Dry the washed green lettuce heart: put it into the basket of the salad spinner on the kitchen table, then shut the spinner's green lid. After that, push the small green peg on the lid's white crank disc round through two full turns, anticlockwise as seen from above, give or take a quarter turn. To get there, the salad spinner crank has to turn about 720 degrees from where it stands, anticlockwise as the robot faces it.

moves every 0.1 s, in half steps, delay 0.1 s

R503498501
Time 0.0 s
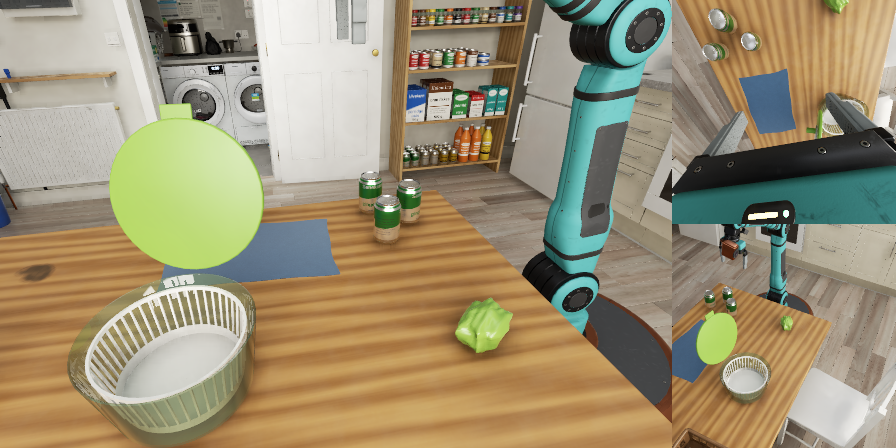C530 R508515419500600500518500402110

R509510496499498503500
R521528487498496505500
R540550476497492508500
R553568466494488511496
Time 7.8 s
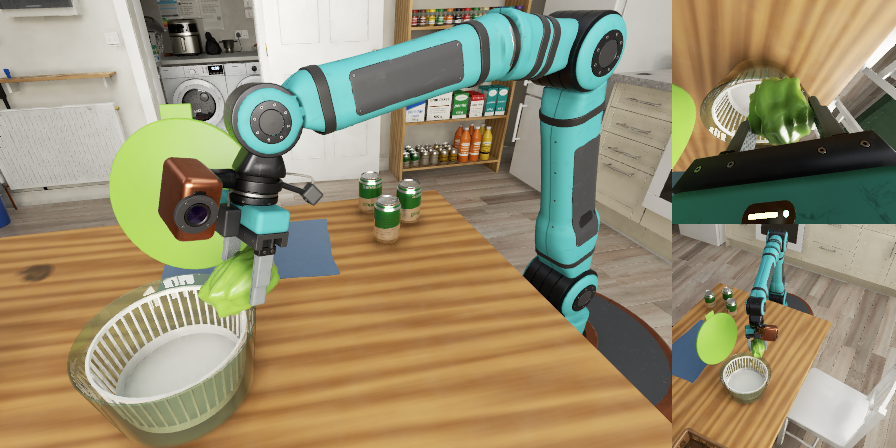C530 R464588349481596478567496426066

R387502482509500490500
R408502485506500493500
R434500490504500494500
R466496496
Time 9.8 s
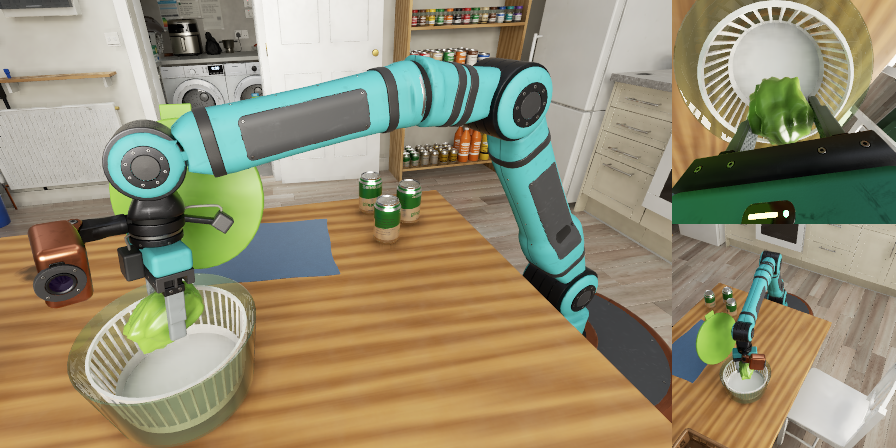C530 R439601345492599486567495426066

R499588503
R501570502
R501548502500500500500
R501524502
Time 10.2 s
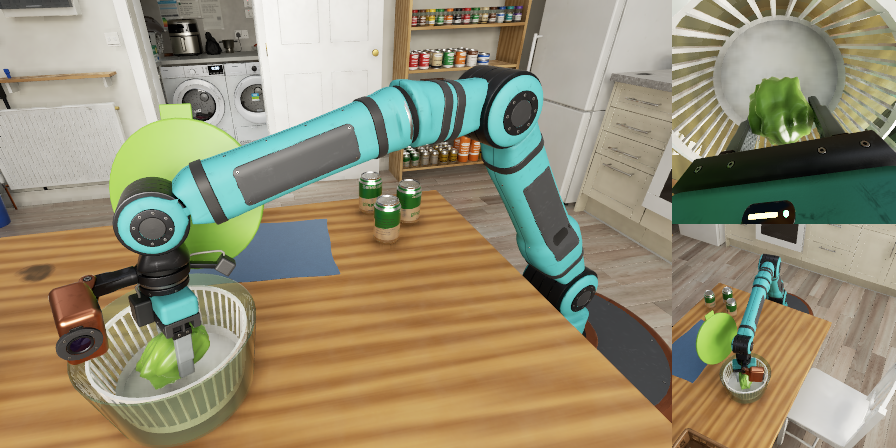C530 R439618345493599488567495425066

hold
hold
R503496503
hold
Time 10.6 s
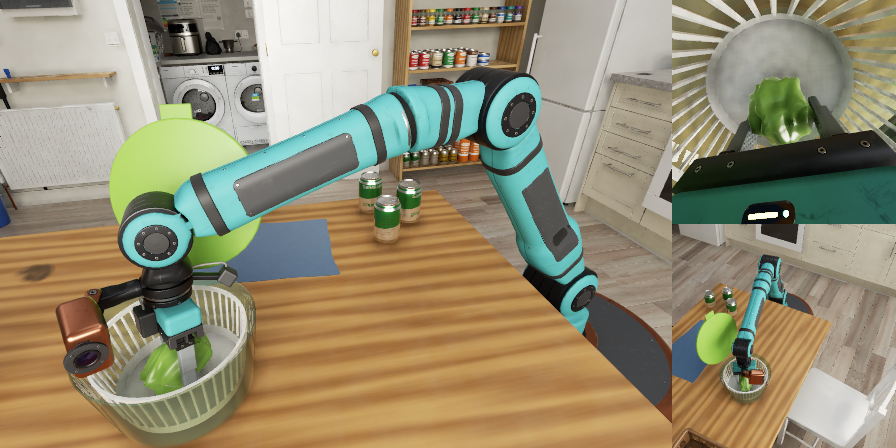C530 R438622345493599488566495425066

R501496502500500500530
R501496502
hold
hold
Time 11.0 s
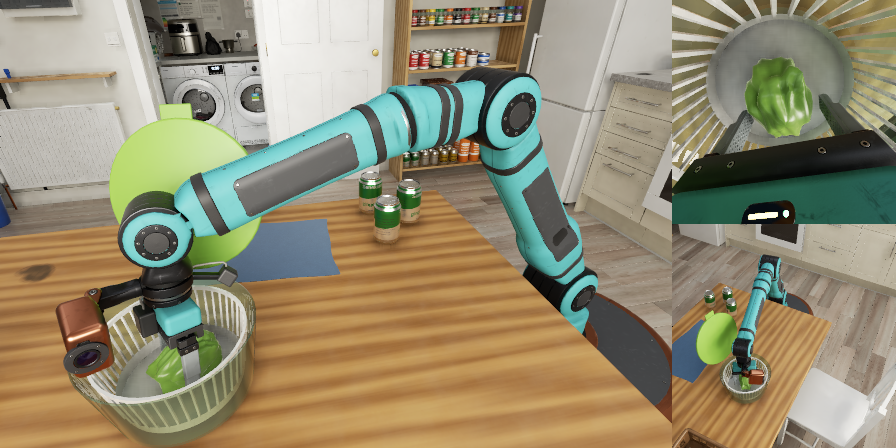C530 R439622345493599488566495425096

R501494502
R501474502
R501446502
R503412501
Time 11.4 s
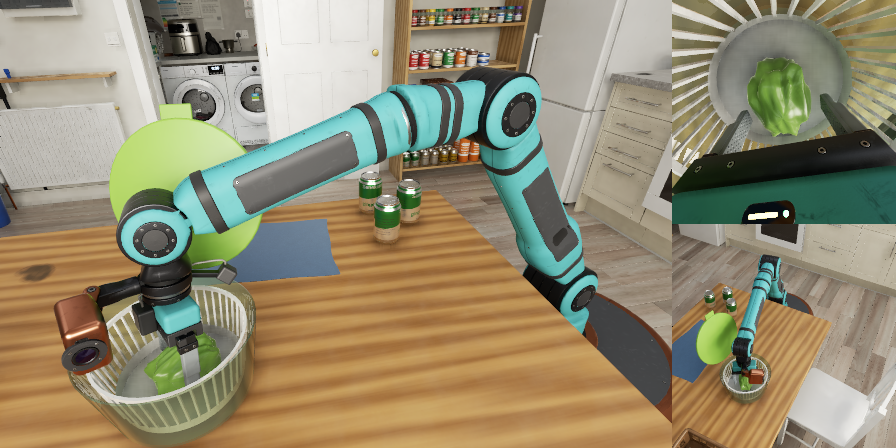C530 R438620345494599488566495425096

R501390502500500500497
R502380506499502503500
R501380513499502503492
R503380525497504508500
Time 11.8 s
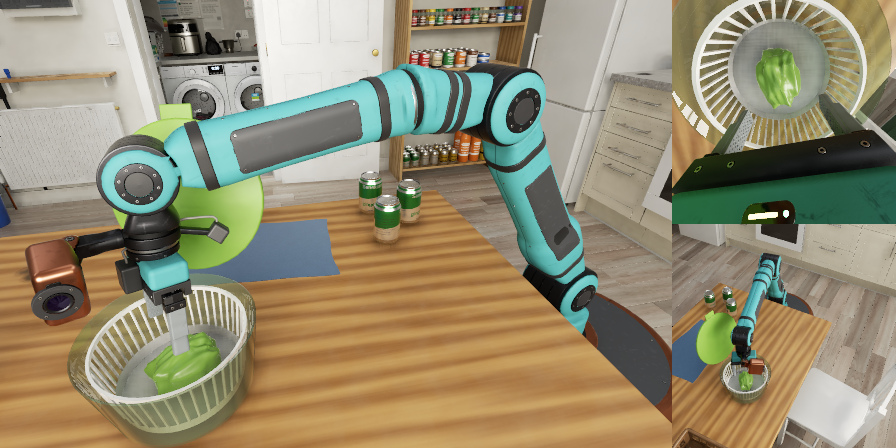C530 R438600345493599488566496425085

R501382536496506510487
R502386549493510514500
R501390556490512517486
R503394561488512520500
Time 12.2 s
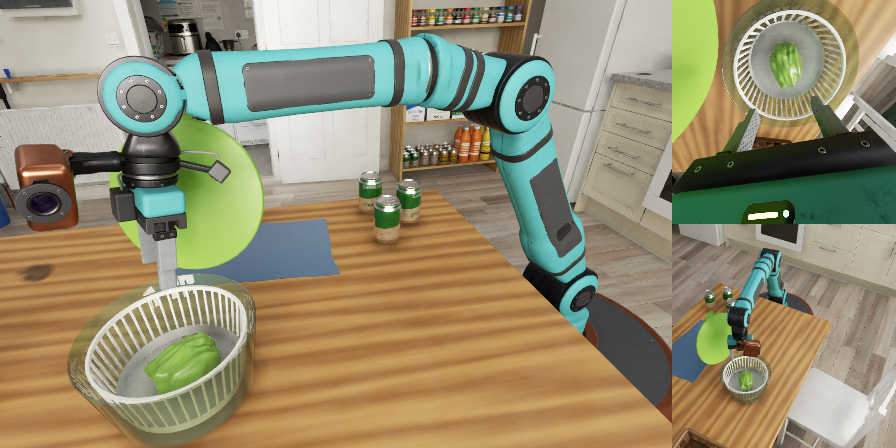C530 R439578352485598485563497422062

R502394564488512520486
R502396564490512519500
R502396564491514521486
R503394566489514522500
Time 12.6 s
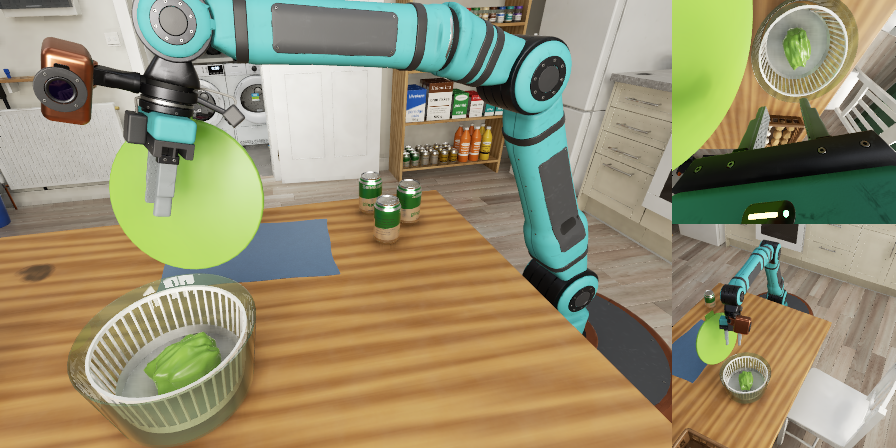C530 R438559364472594480556499417034

R504392565489514522487
R503394568488512520500
R503396566490512519491
R502402575490512519500
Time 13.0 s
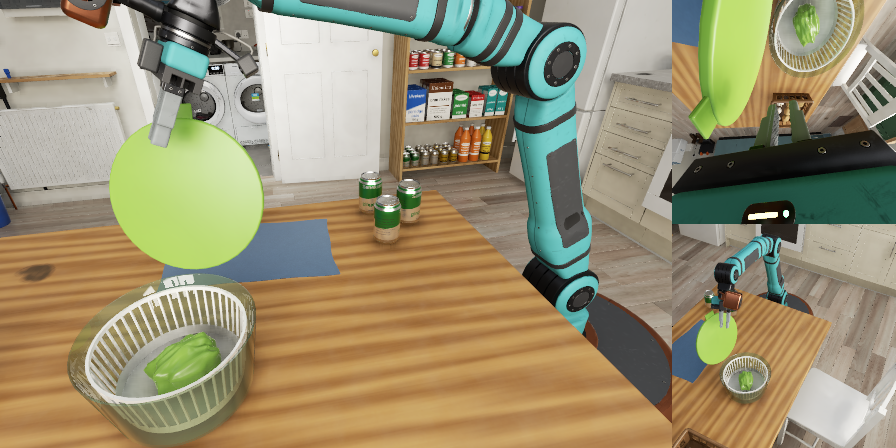C530 R439539376458588476549500413007

R502414581492512518495
R503442598493510516500
R502474607496506510500
R502516607
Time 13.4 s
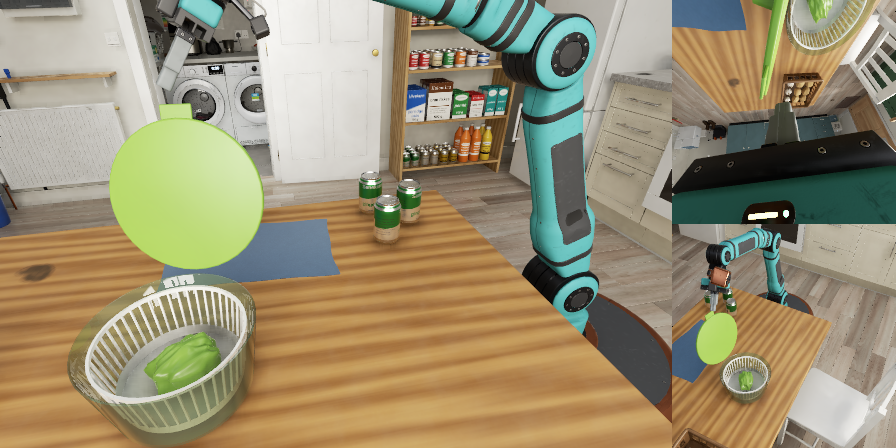C530 R439526392447581475543500410000

R502548592
R501580547
R503594503
R502588478
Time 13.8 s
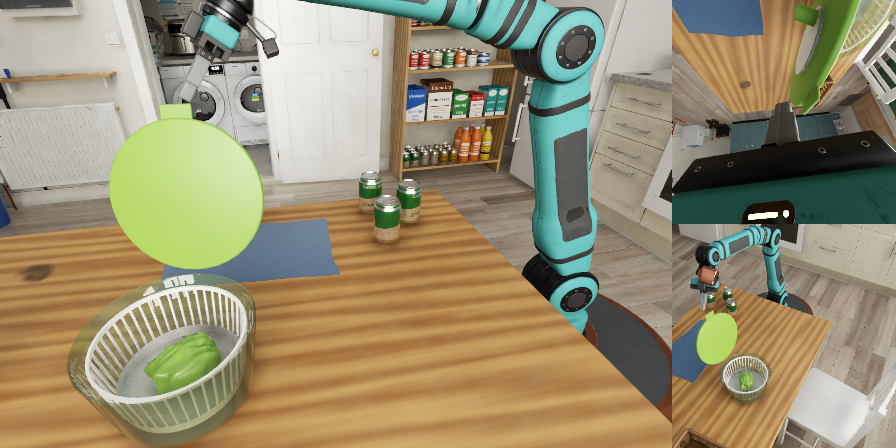C530 R439536406446580474543499410000

R504564477
R504532488
hold
hold
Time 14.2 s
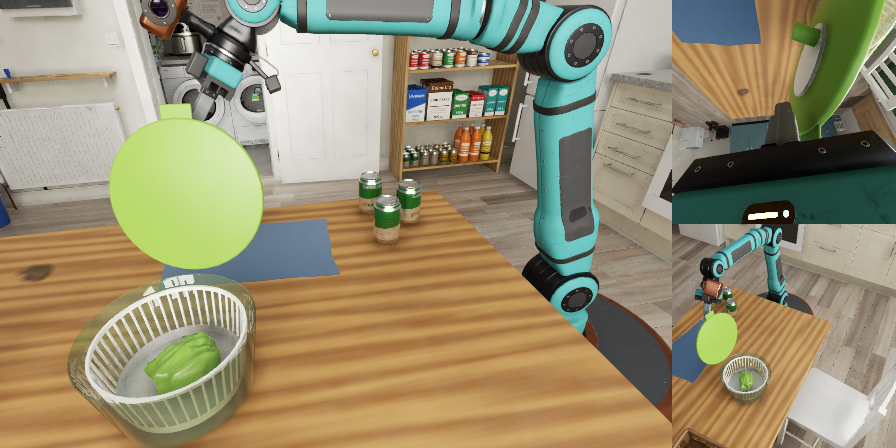C530 R439547403446580475542500409000

hold
hold
hold
R504498499
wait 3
R500490474
